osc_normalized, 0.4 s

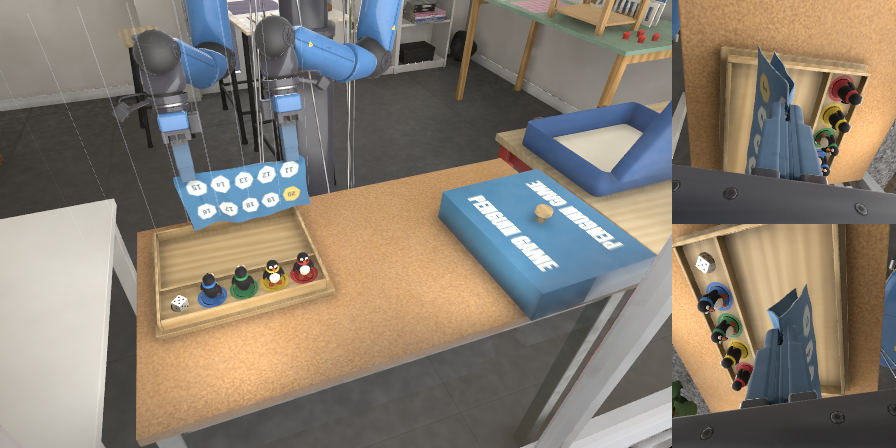R 467 -231 187, 28 9 -96, -92 -26 -29, 2. L 410 -30 191, 28 8 -96, 92 27 29, 2. Base. Camera 1199 23 655, -77 4 -64, 5 100 0

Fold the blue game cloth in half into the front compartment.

[0.006, -0.264, 0.001, 0.000, -0.003, 0.004, 1.00, 0.004, -0.271, -0.001, 0.000, 0.000, 0.000, 1.00, 0.000, 0.000, 0.000]
